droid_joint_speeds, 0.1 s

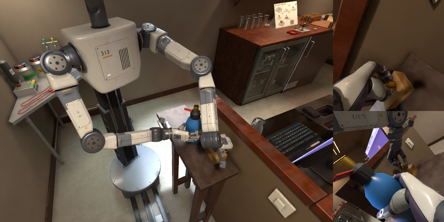R joints 26 7 -84 74 -94 -25 -147, 420 230 109, 0 100 -8, 100 0 0, 89, tips 14 -3 125, 21 104 124, 4 99 126, -13 100 123, -28 105 101. L joints 76 11 -120 53 -111 86 -70, 605 220 72, -30 16 -94, -46 -89 0, 20, tips 15 -30 125, 23 -65 125, 6 -63 126, -10 -40 66, -21 -39 60. Torso joints 844. Base. Camera 812 -323 820, -56 50 -66, 68 73 -3

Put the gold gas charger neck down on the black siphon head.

[0.00, 0.00, 0.00, 0.00, 0.00, 0.00, 0.00, 0.23, 0.000, 0.000, 0.000, 0.000, 0.000, 0.000, 0.000, 0.000, 0.000, 0.000, 0.000, 0.000, 0.000, 0.000, 0.000, 0.00, 0.00, 0.00, 0.00, 0.00, 0.00, 0.00, 0.88, 0.000, -0.022, 0.000, 0.000, 0.013, 0.000, 0.000, 0.020, 0.000, 0.000, 0.000, 0.000, 0.000, 0.000, 0.000, 0.000, 0.000, 0.000, 0.00]
